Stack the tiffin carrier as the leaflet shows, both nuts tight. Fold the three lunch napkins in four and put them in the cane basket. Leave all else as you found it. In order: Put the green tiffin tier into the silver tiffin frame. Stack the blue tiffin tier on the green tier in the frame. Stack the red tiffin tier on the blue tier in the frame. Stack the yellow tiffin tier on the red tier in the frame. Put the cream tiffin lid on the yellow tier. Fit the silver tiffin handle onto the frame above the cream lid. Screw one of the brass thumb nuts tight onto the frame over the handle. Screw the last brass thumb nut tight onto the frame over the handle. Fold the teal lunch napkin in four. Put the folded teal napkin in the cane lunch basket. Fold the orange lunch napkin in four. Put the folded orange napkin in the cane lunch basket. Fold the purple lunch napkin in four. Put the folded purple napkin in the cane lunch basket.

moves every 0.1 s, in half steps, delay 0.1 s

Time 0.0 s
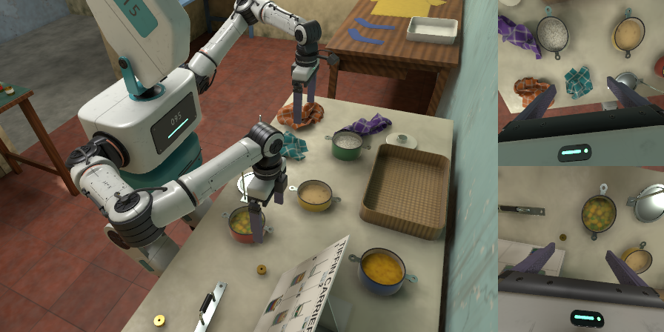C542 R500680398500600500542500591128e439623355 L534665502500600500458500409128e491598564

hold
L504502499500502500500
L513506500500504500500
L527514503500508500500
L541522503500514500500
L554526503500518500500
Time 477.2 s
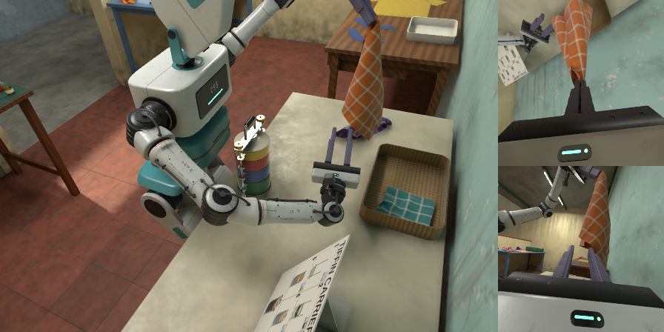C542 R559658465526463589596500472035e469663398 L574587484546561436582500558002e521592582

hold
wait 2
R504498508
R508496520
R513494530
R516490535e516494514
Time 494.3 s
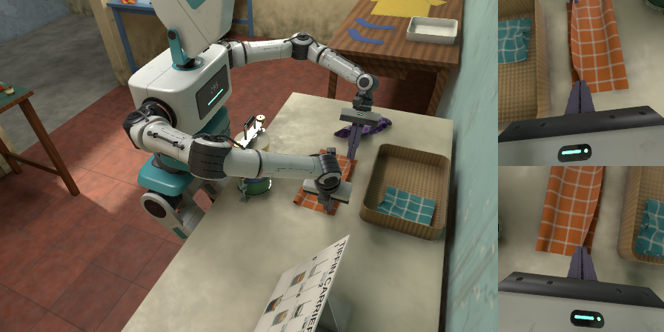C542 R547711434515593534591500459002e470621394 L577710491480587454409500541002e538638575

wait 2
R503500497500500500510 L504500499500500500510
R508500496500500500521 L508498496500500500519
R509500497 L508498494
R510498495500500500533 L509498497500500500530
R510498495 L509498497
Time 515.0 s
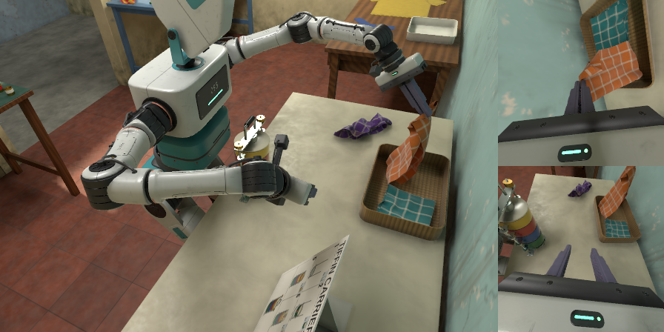C542 R523659406540571559583500444049e421617373 L617647468552575459441566547003e535610553

L453476520511514512500
L450484523511512512500e492478518
L450488523511510512500
L455490521511510512500
L470494515508508509500
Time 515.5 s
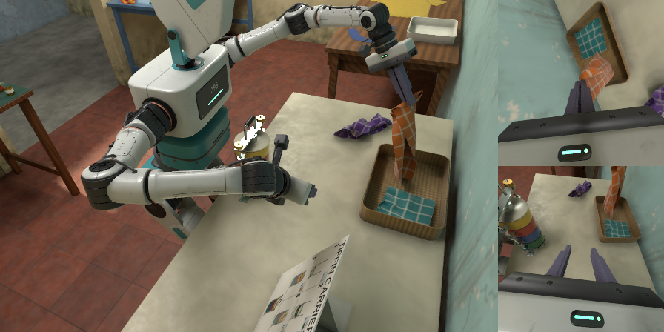C542 R523659406540571559583500444049e421617373 L605643473540583462441555559003e533605557

L480498508
L490500505501502503500
L497498501
hold
hold
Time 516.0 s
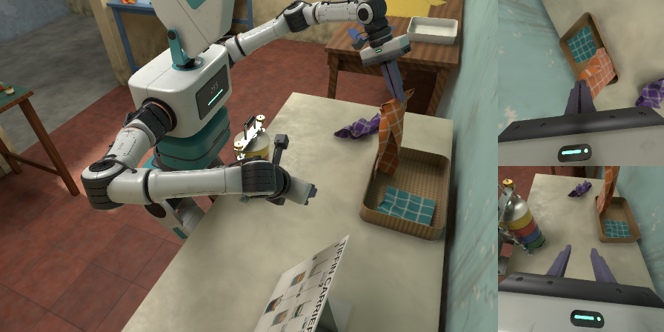C542 R523659406540571559583500444049e421617373 L601642475535586462441552562003e533605558

hold
hold
hold
hold
hold
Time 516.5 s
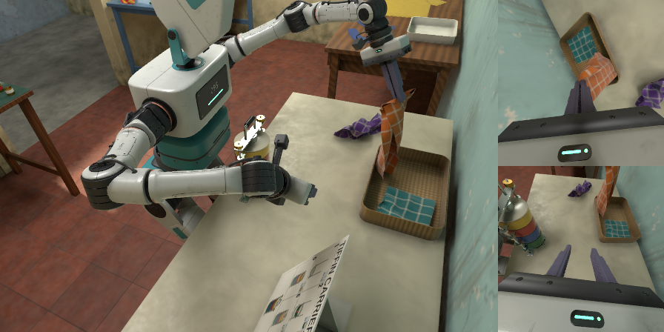C542 R523659406540571559583500444049e421617373 L601642475536586462441552562003e533605558

hold
hold
hold
hold
hold
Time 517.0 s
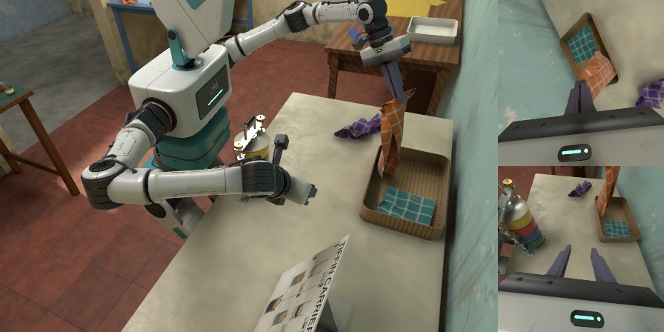C542 R523659406540571559583500444049e421617373 L601642475536586462441552562003e533605558

hold
hold
hold
hold
hold
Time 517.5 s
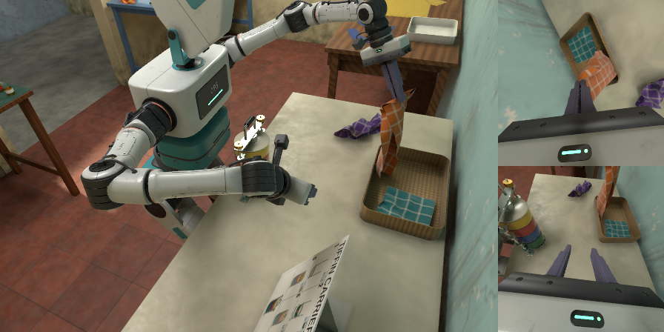C542 R523659406540571559583500444049e421617373 L601642475536586462441552562003e533605558

hold
hold
hold
hold
L503504499
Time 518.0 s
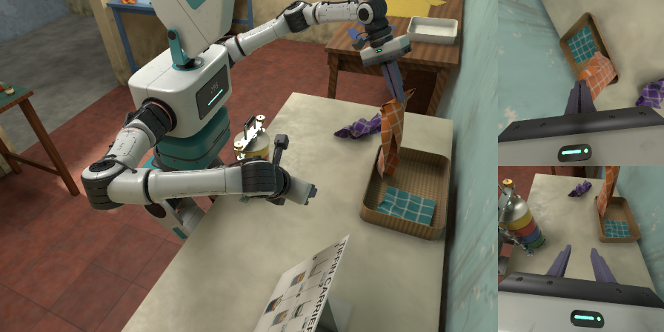C542 R523659406540571559583500444049e421617373 L601642475536586462441552562003e533605558

L507510498501500498500
L513516494499498497500
L520520492497498497500
L525522487494496494500
L530520485492494493500
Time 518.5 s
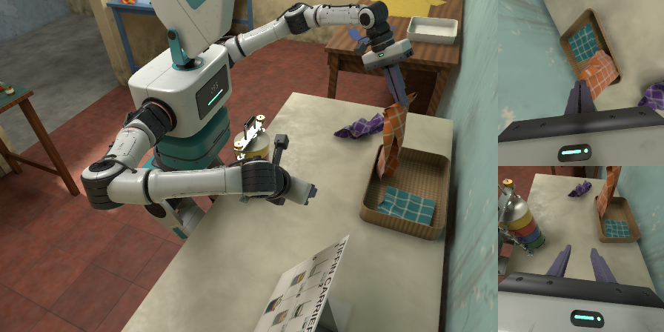C542 R523659406540571559583500444049e421617373 L604646473538584461442554561003e534608557

L535518484492494491500
L537518483492492491500e503510491
L537518483491490491500e503508491
L535520484491490491500
L535522484491490489500
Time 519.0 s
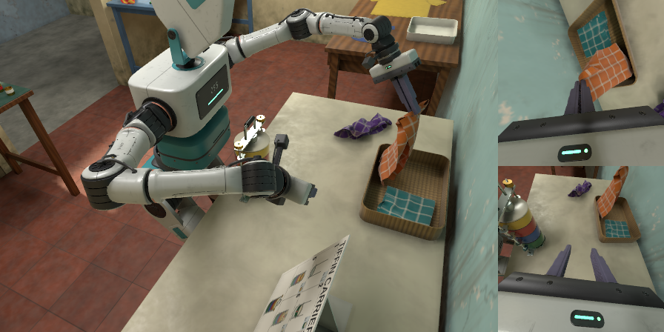C542 R523659406540571559583500444049e421617373 L614651469548577458442563551003e536612554

L535520484491490489500
L532524485492490491500
L532526487494488492500
L528528486494488492500
L525530487494490492500
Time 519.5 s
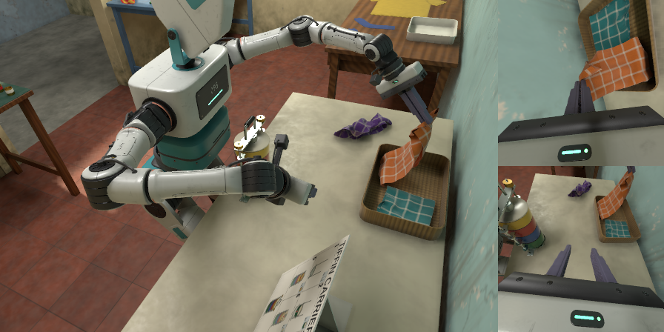C542 R523659406540571559583500444049e421617373 L623658465558570459443571541003e537616550

L525530489494490492500
L525532489494490492500
L522532490496490492500
L520534492496490492500e501512477
L517536493497492495500e499512478
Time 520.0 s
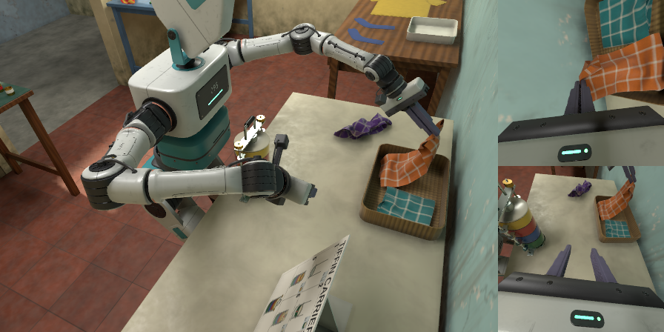C542 R523659406540571559583500444049e421617373 L630667462567564462445577532003e537621545

L510538495499492497500
L504540499500492500500
L501540498501494503500
L500538500501494503500
L499534502499494502500
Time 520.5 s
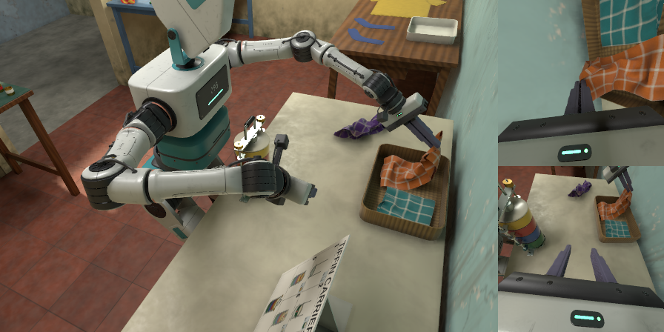C542 R523659406540571559583500444049e421617373 L632678461570563466443578528003e537626541

L499524502
L500514500502498501500
L500506500
hold
hold
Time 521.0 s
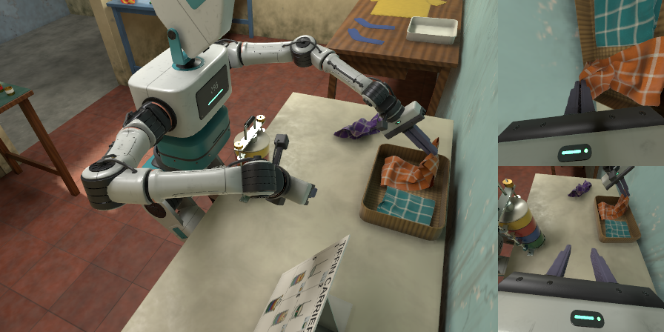C542 R523659406540571559583500444049e421617373 L632683461570564469442577527003e537628540

hold
hold
L498492499499500502500
L496482501499502502500
L494466504501504503500
L492452506503504505500
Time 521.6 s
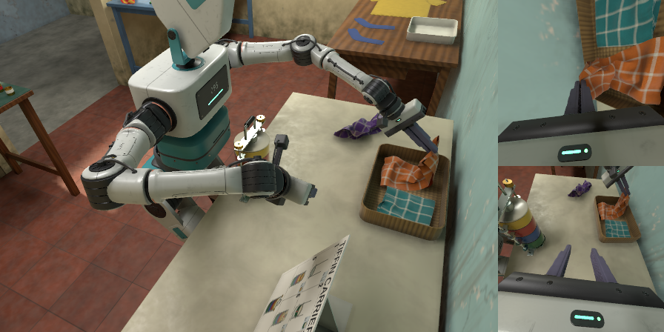C542 R523659406540571559583500444049e421617373 L631679462569565468442576528003e537626541

L488442504503506505500
L488434504503506505500e495466509
L485434506504506508500e491462503
L485434506504506508500
L480436508504506506500
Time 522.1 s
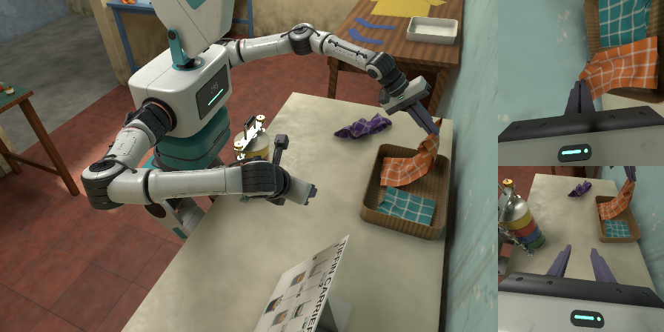C542 R523659406540571559583500444049e421617373 L627661463563570466439572534003e536617543

L477436511504508506500
L473438512504508508500
L470440513505508510500
L468442515506508508500
L465442516506508508500
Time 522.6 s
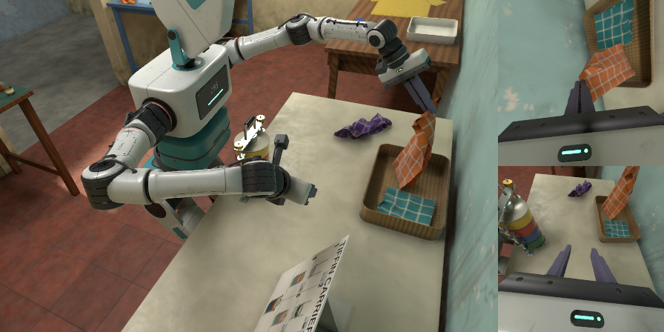C542 R523659406540571559583500444049e421617373 L618642467554576465437565542003e534609545

L465442518506508508500
L463446517505508510500
L458456520506506508500e488468511
L451466522506508508500e489468526
L442478527506508508500
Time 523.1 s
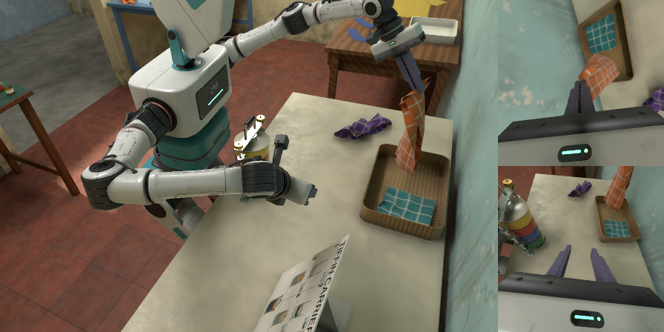C542 R523659406540571559583500444049e421617373 L606629472546582465436558550003e530601549

L437488530506508508500
L437494530506508508500
L437498530506508508500
L441508527506508506500e494490544
L446520524506506506500
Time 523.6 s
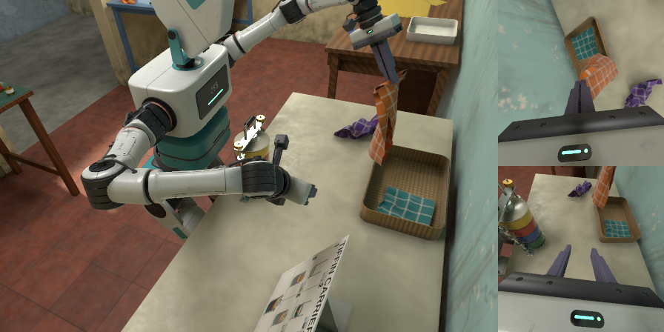C542 R523659406540571559583500444049e421617373 L591629480539586466436552557003e529597563

L455530521506502506500
L465534518504500506500
L475530511
L487518506501502503500
L495508503
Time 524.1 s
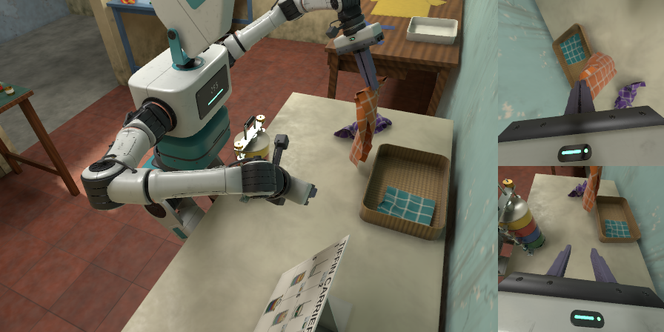C542 R523659406540571559583500444049e421617373 L582636484536588468435548560003e529599571

L497502501
hold
hold
hold
hold
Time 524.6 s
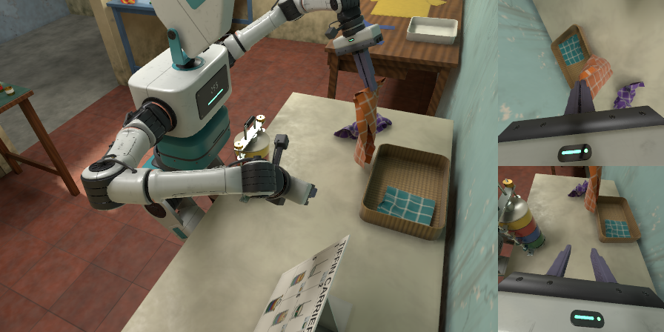C542 R523659406540571559583500444049e421617373 L582637484535588468435547560003e529599571

hold
hold
hold
hold
hold
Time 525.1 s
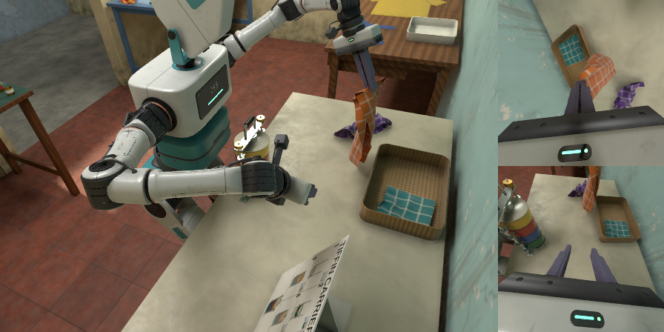C542 R523659406540571559583500444049e421617373 L582636484535588468435547560003e529599571

hold
hold
hold
hold
hold
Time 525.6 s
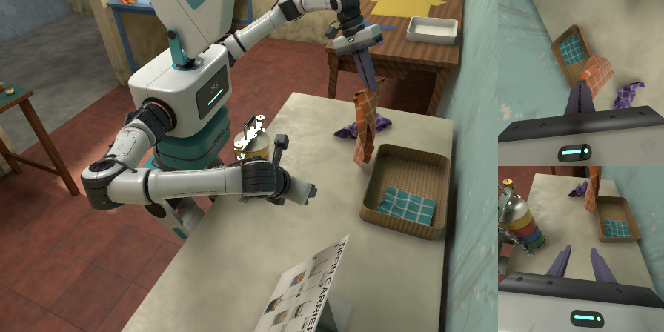C542 R523659406540571559583500444049e421617373 L582636484535588468435547560003e529599571

hold
hold
hold
hold
hold
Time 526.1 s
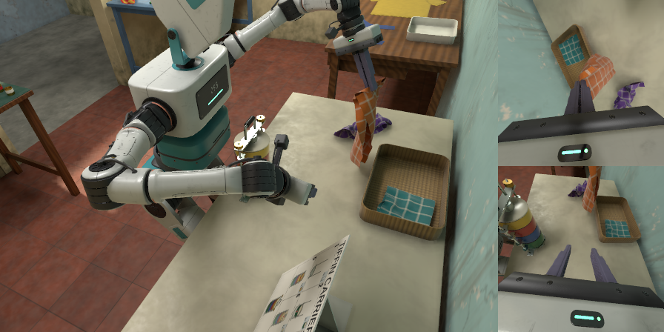C542 R523659406540571559583500444049e421617373 L582636484535588468435547560003e529599571

hold
hold
hold
hold
hold
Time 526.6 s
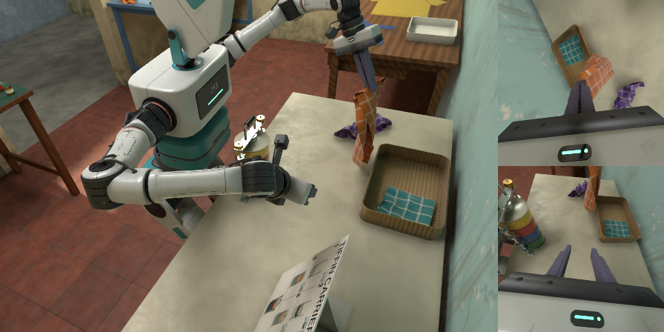C542 R523659406540571559583500444049e421617373 L582636484535588468435547560003e529599571

hold
hold
hold
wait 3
L503504499
L509510497500498500500
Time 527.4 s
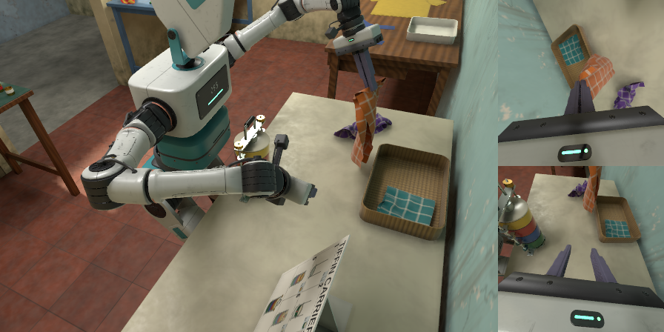C542 R523659406540571559583500444049e421617373 L582637484535588468435547560003e529599571

L517518493498498499500
L525522489497498497500
L532526487496496494500
L534526486496496494500e505508491
L537524483494496494500
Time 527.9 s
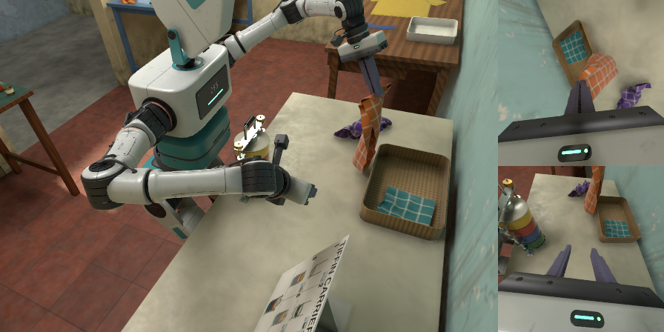C542 R523659406540571559583500444049e421617373 L589643481539586467435551557003e531602569

L538518481494494492500
L540518482494492492500
L542516480492494491500
L542516480492494491500
L542516480493492489500
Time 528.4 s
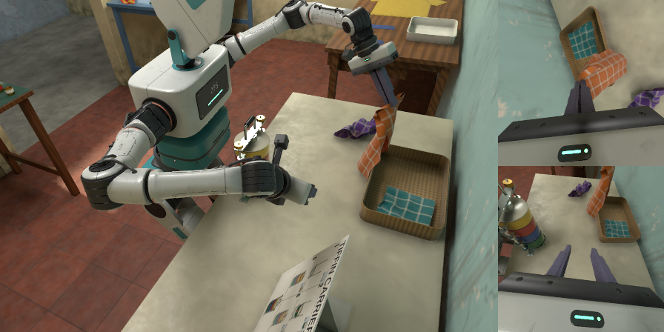C542 R523659406540571559583500444049e421617373 L599648476546581464436558550003e533606565

L542516480493492489500
L542516482492494491500e506510481
L542518482494494492500e503506480
L542516482494492492500e503510478
L542518482493492489500
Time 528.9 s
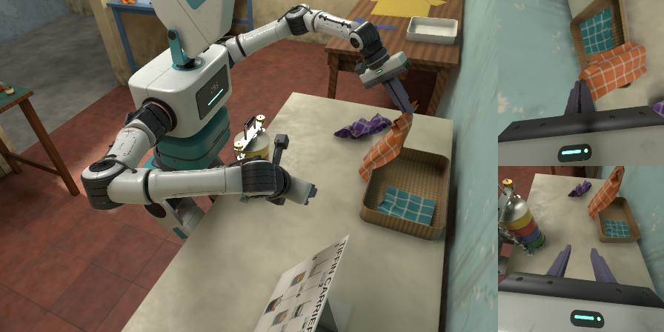C542 R523659406540571558583500444049e421617373 L611652471555575463438566542003e535609559

L542520480493494489500
L540520482493494489500
L540520482495492490500
L540518482495492490500
L540518482493494489500
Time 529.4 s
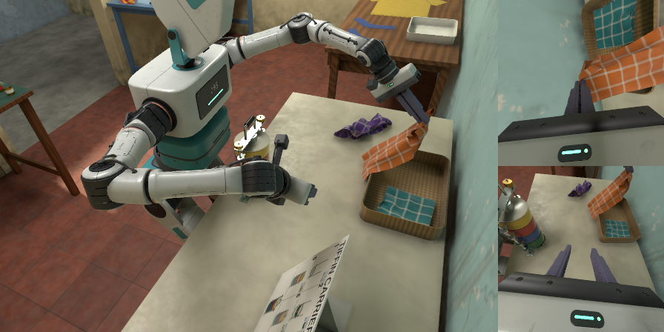C542 R523659406540571559583500444049e421617373 L624658465565567464442575533003e536615551

L539514484493494489500
L542508482495492490500
L540500480496492492500
L538496481496494492500
L532498487496494492500
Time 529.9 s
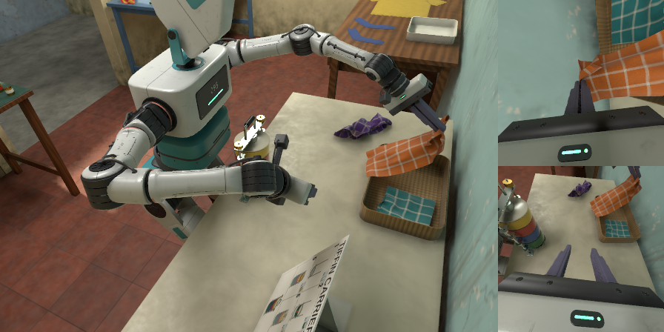C542 R523659406540571558583500444049e421617373 L634660461572560465446580527003e536621540

L524510491497494495500
L513524494
L503538497
L497542503e506508506
L492544506499500502500
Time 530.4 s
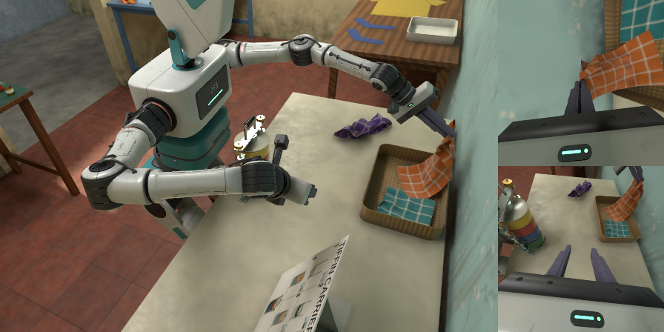C542 R523659406540571559583500444049e421617373 L638666459575557466448582524003e536626536

L487544506501500504500
L485546508503500505500
L485542508503500505500
L487534506
L490526505501500503500
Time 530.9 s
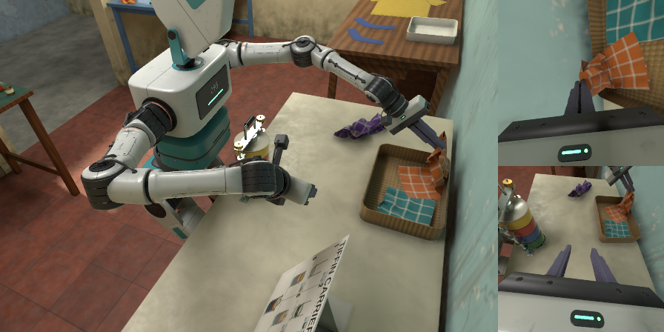C542 R523659406540571559583500444049e421617373 L634678461573560467445580525003e537628540

L495516503
L497508501
hold
hold
hold
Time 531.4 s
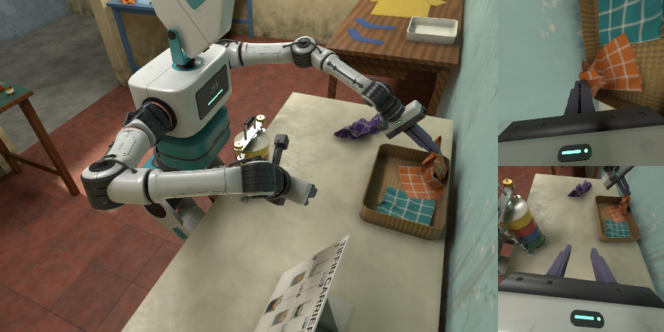C542 R523659406540571559583500444049e421617373 L633681461572561467444579526003e537629541

L498490499
L496478501501502503500
L495464503503504505500
L492450504503506505500
L490436505504506508500
